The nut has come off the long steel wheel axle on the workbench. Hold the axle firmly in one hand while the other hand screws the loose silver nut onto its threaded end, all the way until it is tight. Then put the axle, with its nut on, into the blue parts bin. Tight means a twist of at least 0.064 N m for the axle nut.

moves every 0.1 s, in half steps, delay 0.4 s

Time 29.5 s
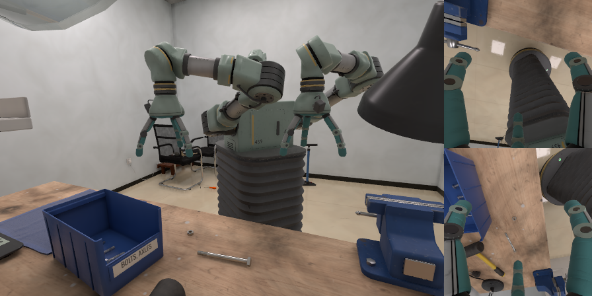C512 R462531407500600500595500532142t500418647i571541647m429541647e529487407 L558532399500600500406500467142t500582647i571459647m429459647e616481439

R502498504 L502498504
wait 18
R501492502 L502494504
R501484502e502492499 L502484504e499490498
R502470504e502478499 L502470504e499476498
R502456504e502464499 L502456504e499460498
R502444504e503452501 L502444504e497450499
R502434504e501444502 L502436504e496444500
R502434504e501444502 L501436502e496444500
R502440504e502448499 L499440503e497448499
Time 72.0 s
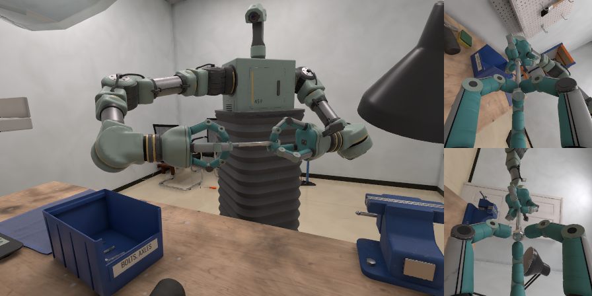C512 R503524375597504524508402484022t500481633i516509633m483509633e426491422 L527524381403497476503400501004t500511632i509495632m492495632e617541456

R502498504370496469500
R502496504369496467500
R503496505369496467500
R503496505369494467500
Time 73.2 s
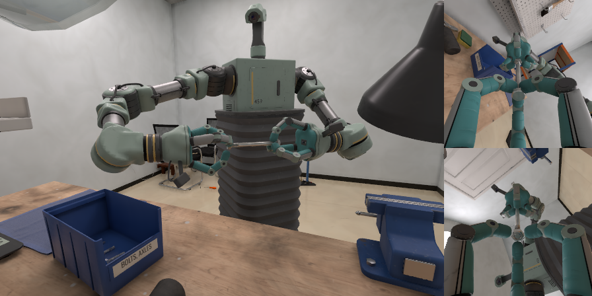C512 R503523375597504524478562576022t500481633i516509633m483509633e425499425 L527524381403497476503400501004t500511632i509495632m492495632e617541456

hold
hold
R502498504t500505500i496498500m504498500
Rm505498500
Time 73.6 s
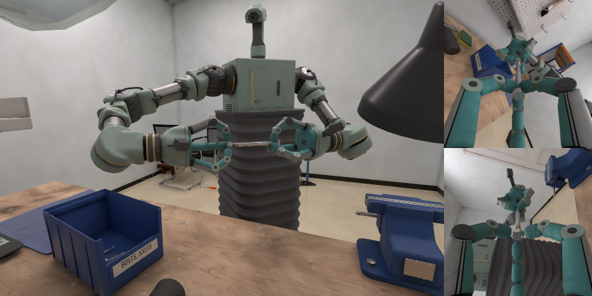C512 R503523375597504524491598519022t500481633i516509633m483509633e425501426 L527524381403497476503400501004t500511632i509495632m492495632e617541456

Rt500505500i496497500m505498500
Rt500505500i496497500m505498500
Rt500501498i497498498m503498498
Rt500504496i493496494m507496494
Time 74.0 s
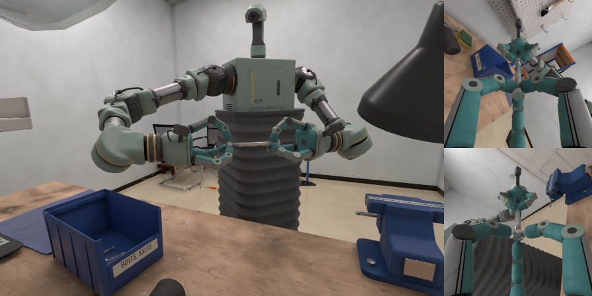C512 R503523375597504524496600499018t500483633i515509633m485508633e425501426 L527524381403497476503400501004t500511632i509495632m492495632e617541456

Rt500508493i488493490m511493490
Rt500509494m512493491
R500496504505502502500m511494492
R500496504543502511500
R500496504584504522500
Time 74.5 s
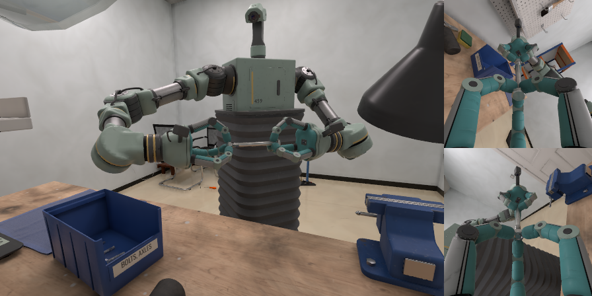C512 R503524375597504524496600499013t500485633i513507633m488507633e425501426 L527524381403497476503400501004t500511632i509495632m492495632e617541456

R502496504616504529500
R502496504626506531500
R502498504630506531500 Lm518514482
R502496504631506533500e504482489
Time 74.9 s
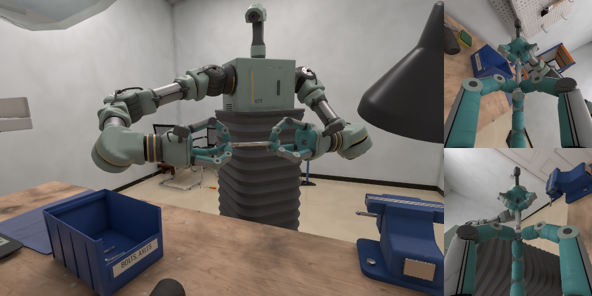C512 R503523375597504524494600506012t500486632i512507632m488506632e425501426 L527524381403497476503400501004t500511632i509495632m492495632e617541456

R502496504631506533500
R502496504629506534500
R502496504629506534500
R502496504631506533500
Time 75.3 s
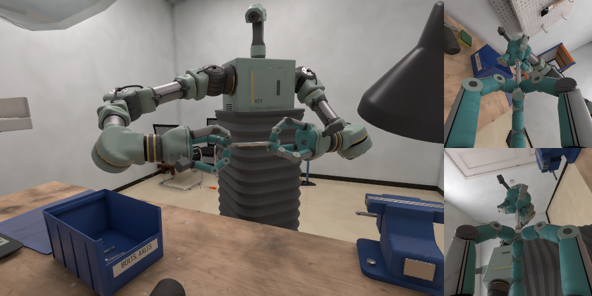C512 R503523375597504524480569569012t500486632i512507632m488506632e425499425 L527524381403497476503400501004t500511632i509495632m492495632e617541456

R502496504631506533500
R502496504630506531500
R502496504630506531500e510484484
R502498504631506533500
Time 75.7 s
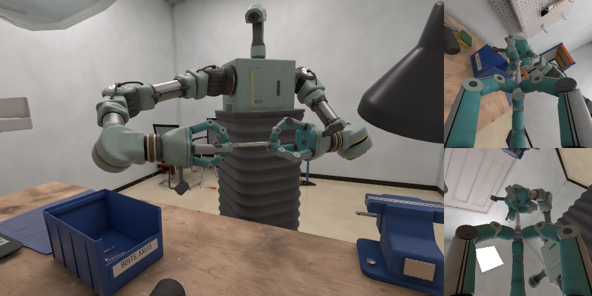C512 R503523375597504524476496597012t500486632i512507632m488506632e425496424 L527525381403497476503400501004t500511632i509495632m492495632e617541456

R502496504631506533500
R502498504631506533500
R502496504630506531500
R502496504630506531500
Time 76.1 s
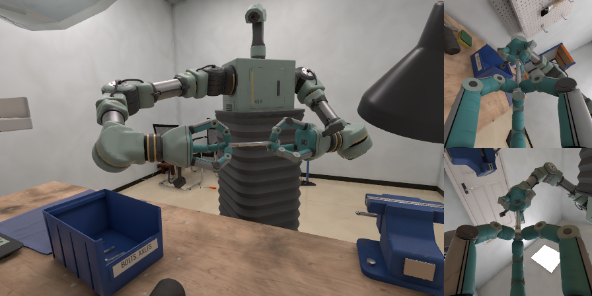C512 R503523375597504524487425565012t500486632i512507632m488506632e425494423 L527524381403497476503400501004t500511632i509495632m492495632e617541456

R502496504630506531500
R502496504631504533500e510484489
R502496504631504533500
R502496504631504533500
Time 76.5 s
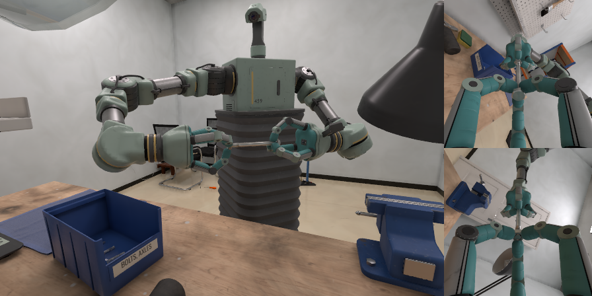C512 R503523375597504524508402483012t500486632i512507632m488506632e426490422 L527525381403497476503400501004t500511632i509495632m492495632e617541456

R502498504628506532500
R502498504628506532500e512480488
R502498504631506533500
R502496504624506532500
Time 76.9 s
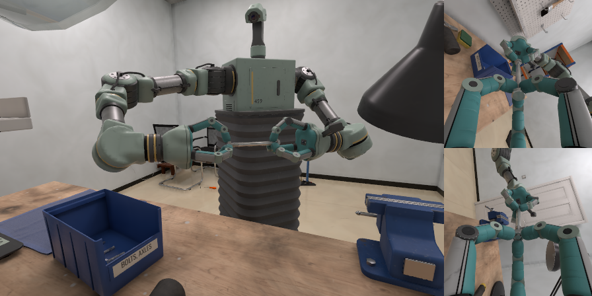C512 R503523375597504524521437425012t500486632i512507632m488506632e427488421 L527524381403497476503400501004t500511632i509495632m492495632e617541456

R502496504588504522500
hold
hold
hold
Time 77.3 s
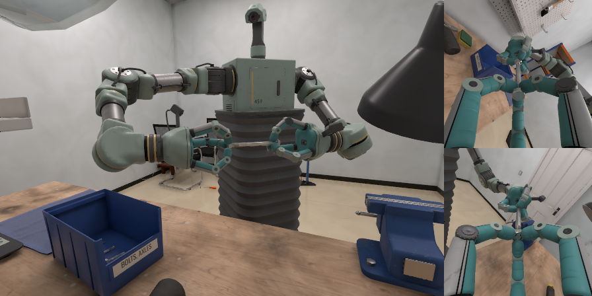C512 R504524375597504524523522405012t500486632i512507632m488506632e428484419 L527524381403497476503400501004t500511632i509495632m492495632e617541456

hold
hold
hold
R501496506
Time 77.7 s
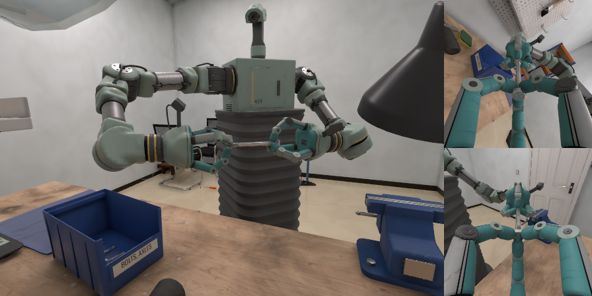C512 R504524375597504524519550415012t500486632i512507632m488506632e428483418 L527524381403497476503400501004t500511632i509495632m492495632e617541456

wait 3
R502498504t500506496i492494494m508495494
Rt500502499i497498498m503498498
Rt500499500i501500500m499500500
Rt500498500i502501500m498501500
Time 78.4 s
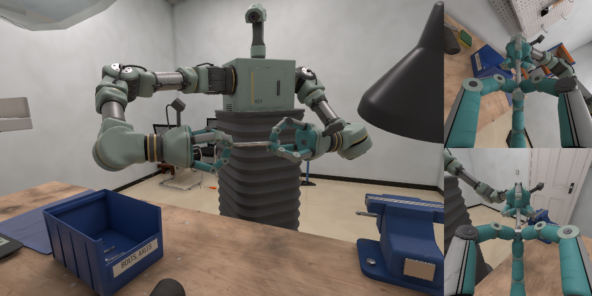C512 R503524375597504524519549415012t500486632i513507632m488506632e428483419 L527524381403497476503400501004t500511632i509495632m492495632e617541456

Rt500497500i503502500m497502500
Rt500497500
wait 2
R502496504493500499500t500499500m499501500
R502496504457498489500m499501500
R502496504414496479500i501500500
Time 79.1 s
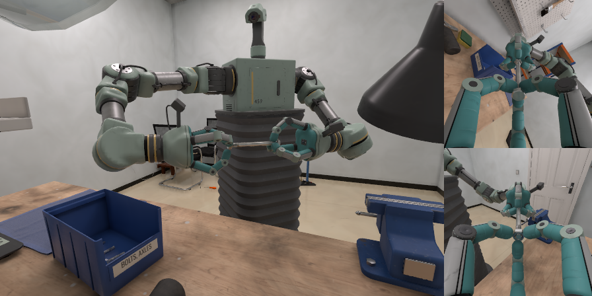C512 R503524375597504524519549415019t500482632i516509632m485508632e428484419 L527524381403497476503400501004t500511632i509495632m492495632e617541456

R502496504384496471500
R502496504373494470500e502516499
R502496504370494469500
R503496505370494469500
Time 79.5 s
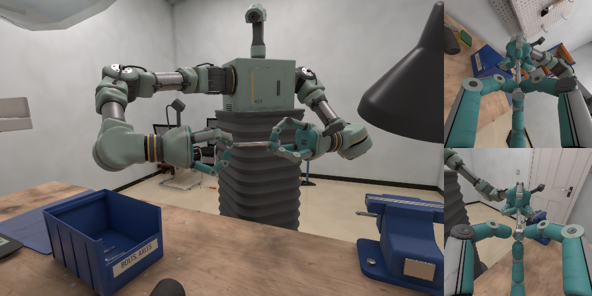C512 R504524375597504524521537410021t500481632i516509632m484509632e428484419 L527524381403497476503400501004t500511632i509495632m492495632e617541456

R502496504369494467500
R502498504369494467500
R502496504369494467500
R502496504370494469500
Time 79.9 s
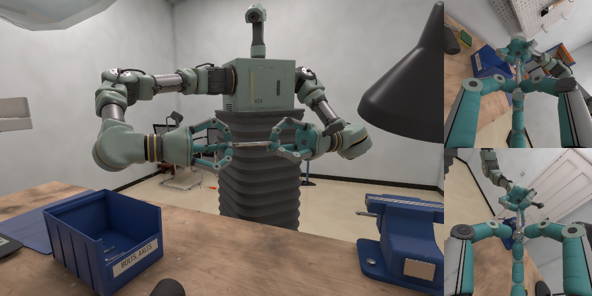C512 R504523375597504524524462411022t500481632i517509632m484509632e427486420 L527524381403497476503400501004t500511632i509495632m492495632e617541456

R502496504370494469500e503514501
R502496504370494469500
R502498504369494467500
R502496504369494467500
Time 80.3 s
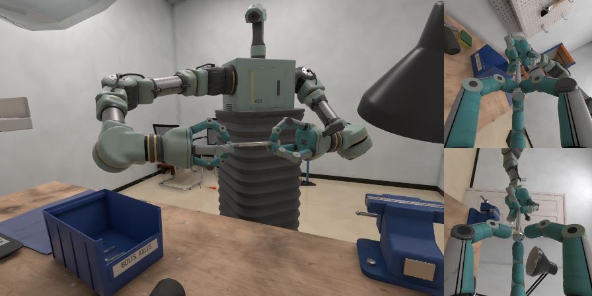C512 R504524375597504524512407465022t500481632i517509632m484509632e426490422 L527525381403497476503400501004t500511632i509495632m492495632e617541456

R502496504369494467500
R502496504369496467500e503516501
R500498504369496467500
R502496504369494467500
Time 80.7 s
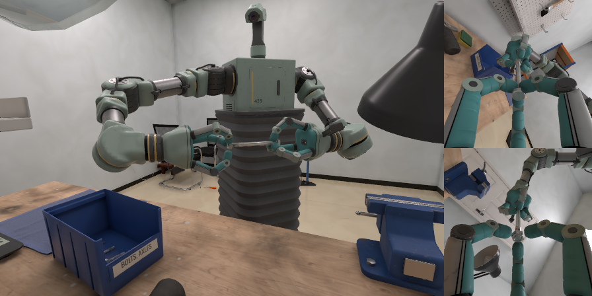C512 R504524375597504524494409541022t500481632i517509632m484509632e426492423 L527524381403497476503400501004t500511632i509495632m492495632e617541456

R502496504370494469500
R502496504370494469500
R502496504369496467500e503512501
R503498505369494467500
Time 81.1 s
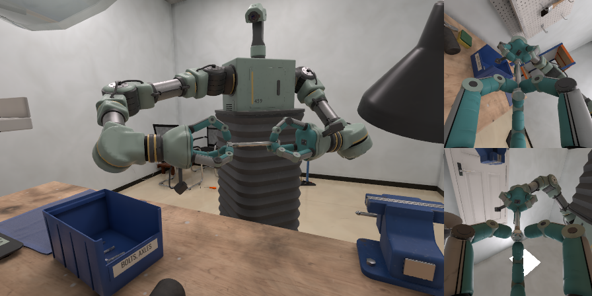C512 R503524375597504524479467592022t500481632i517509632m484509632e425495424 L527524381403497476503400501004t500511632i509495632m492495632e617541456

R502496504369494467500
R502496504370494469500
R502496504370494469500
R502496504377494470500 Lt500483484i482514482m518513483
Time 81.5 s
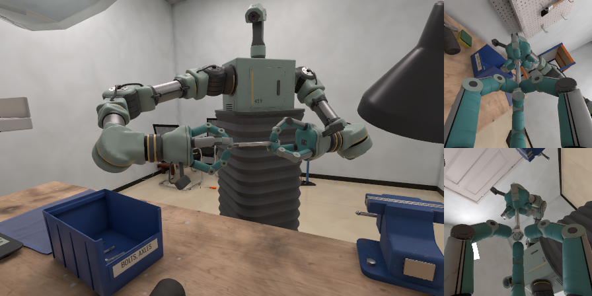C512 R503524375597504524477545586022t500481632i517509632m484509632e425498425 L527525381403497476503400501004t500511632i509495632m492495632e617541456

R503498505412496478500
hold
R502496504485500496500
Rt500504500i497498500m503498500
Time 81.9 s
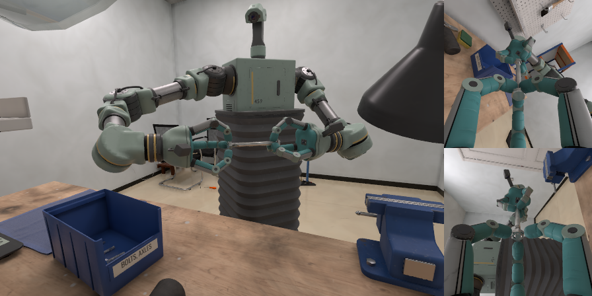C512 R503523375597505524489595528022t500481632i517509632m484509632e425500426 L527524381403497476503400501004t500511632i509495632m492495632e617541456

R502496504t500505500i496498500m504498500
Rt500505500m504498500
Rt500502500i496498500m504498500
Rt500498500i501500500m504498500
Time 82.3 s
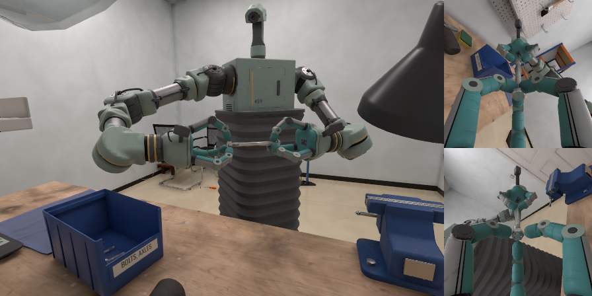C512 R503524375597504524496600499022t500481632i517509632m484509632e425502426 L527524381403497476503400501004t500510632i509496632m492495632e617541456

Rt500501499i498499499m502499499
Rt500506496i493496495m506497495
Rt500508496i490495494m507496494
R502496504507500501500
R502496504543502511500
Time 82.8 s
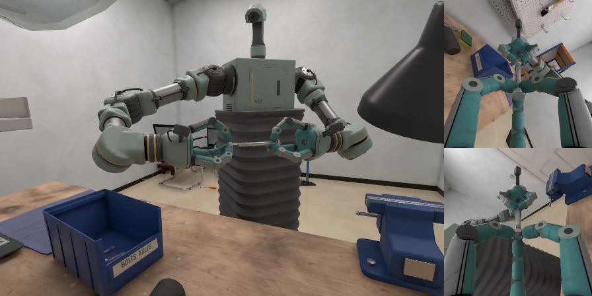C512 R503524375597504524496600499014t500484633i514508633m489507633e425502426 L527525381403497476503400501004t500510632i509496632m492495632e617541456

R504496503586504521500m507495495e506488488
R502496504616506529500
R503496505626506533500i491494494
R503498505628506532500t500508496i490494493m509495494
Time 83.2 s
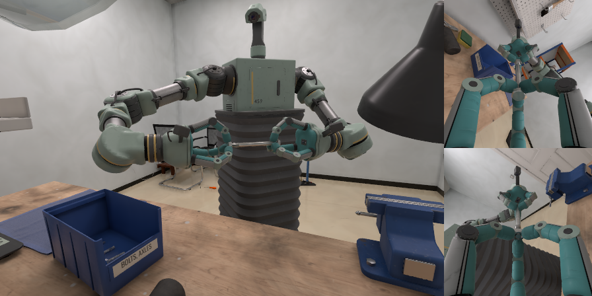C512 R503524375597504524495600501012t500486632i513507632m489507632e425502426 L527524381403497476503400501004t500510632i509496632m492495632e617541456

R503496505630506531500t500509495i489493492m510494493
R504496503630506531500t500509494i488493491m511494492
R504496503631506533500m511493492e507486488
R504496503631506533500
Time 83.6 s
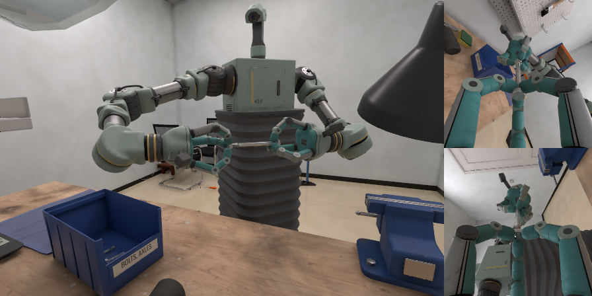C512 R503524375597504524480569569012t500486632i513507632m489506632e425499425 L527525381403497476503400501004t500510632i509496632m492495632e617541456

R503498505631506533500
R503498505631506533500
R503498505631504533500e510486484
R502496504630506531500
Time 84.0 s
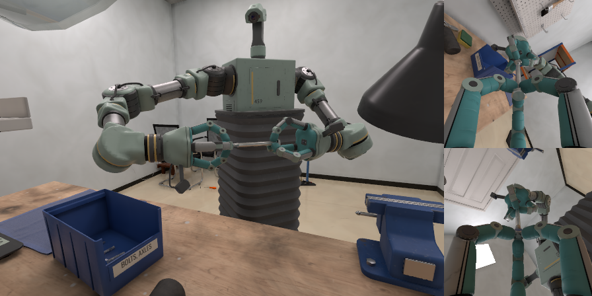C512 R504523375597504524476496597012t500486632i513507632m489507632e425496424 L528524381403497476503400501004t500510632i509496632m492495632e617541456

R504496503630506531500
R504496503630506531500
R503496505631504533500
R503498505631504533500
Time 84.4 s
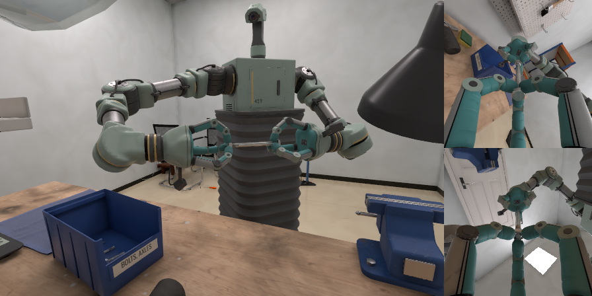C512 R504524375597504524487425565012t500486632i513507632m489507632e425493423 L527525381403497476503400501004t500510632i509496632m492495632e617541456

R503498505629506534500e510482484
R504498503629506534500
R504496503631506533500
R504496503630506531500
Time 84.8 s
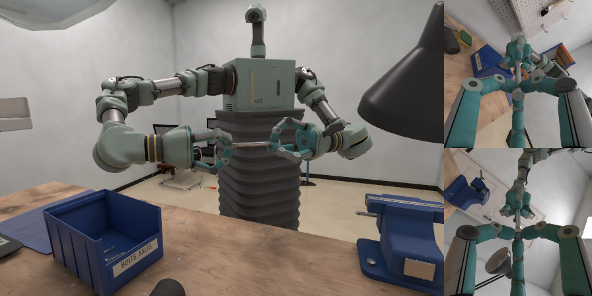C512 R504523375597504524503400503012t500486632i513507632m489507632e426492422 L527524381403497476503400501004t500510632i509496632m492495632e617541456

R503496505630506531500
R503496505630506531500i489492491
R503496505631506533500
R504496503631506533500e516478481
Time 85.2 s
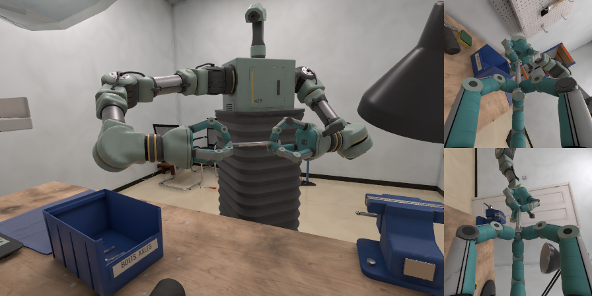C512 R504524375597504524520430432012t500486632i513507632m489507632e426488421 L527524381403497476503400501004t500510632i509496632m492495632e617540456

R504496503623504530500
R504496503586504521500
R502498504545502512500
Rt500507495i491493493m509494493
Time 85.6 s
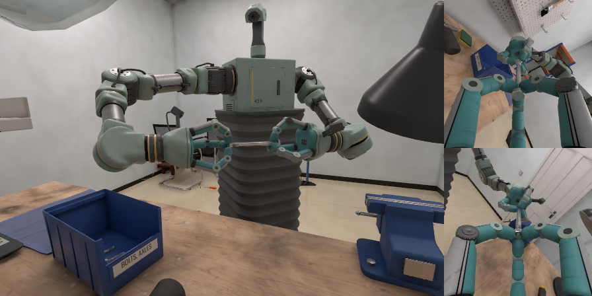C512 R504524375597504524524502403012t500486632i513507632m489506632e427486420 L527524381403497476503400501004t500510632i509496632m492495632e617540456

Rt500506496i492493494m507495494
R503496505
hold
Rm507496495
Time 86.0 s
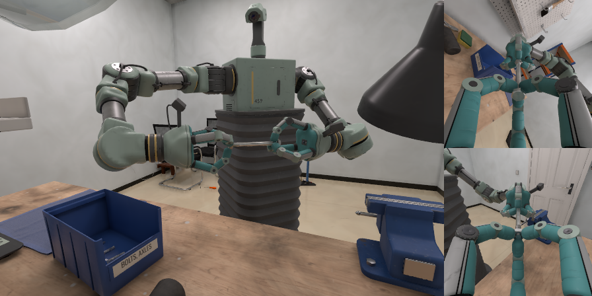C512 R504524375597504524519550415012t500486632i513507632m489506632e428483418 L528525381403497476503400501004t500510632i509496632m492495632e617541457

Rt500505497i494495496m505497496
Rt500502499i498498499m502499499
Rt500499500i501500500m499500500
Rt500497500i502501500m498501500
Rt500496500i503502500m497502500
Rt500496500i503502500m497502500
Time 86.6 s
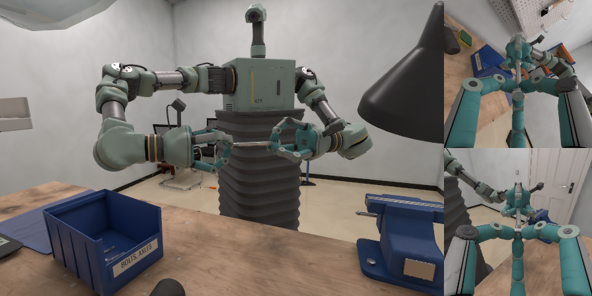C512 R504524375597504524519550415012t500486632i513507632m489506632e428483418 L528524381403497476503400501004t500510632i509496632m492495632e617541457

hold
Rm498501500
R502496504493500499500m498501500
R502496504455498490500
R502498504414496479500m499501501
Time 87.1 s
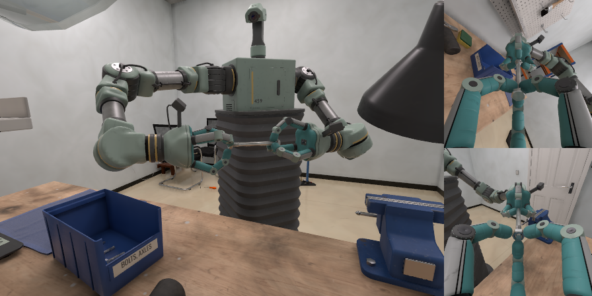C512 R504524375597504524519550415020t500481633i516509632m486508632e428483418 L527524381403497476503400501004t500510632i509496632m492495632e617541456

R502498504384494471500
R499496503372494468500
R500496504370494469500
R502496504370496469500
R502496504370494469500
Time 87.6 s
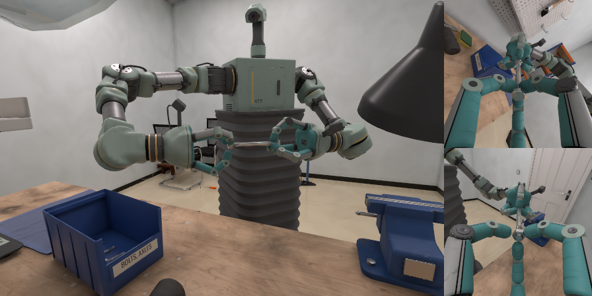C512 R504524375597504524522529407022t500481632i517509632m484509632e428484419 L527524381403497476503400501004t500510632i509496632m492495632e617541456

R502496504369494467500e504516498
R502496504369494467500
R502496504369494467500
R502496504370494469500
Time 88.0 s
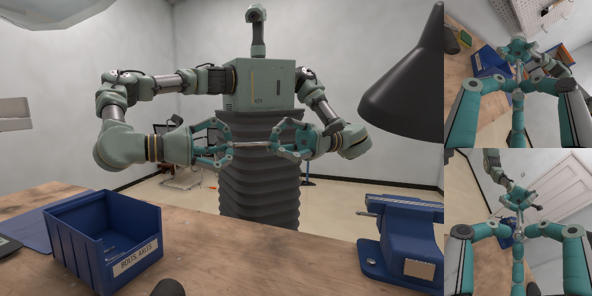C512 R504524375597505524523453415023t500481632i517509632m484510633e426488421 L527524381403497476503400501004t500510632i509496632m492495632e617541456

R502496504370494469500
R502496504369494467500
R502498504369494467500
R502498504369494467500e505516497
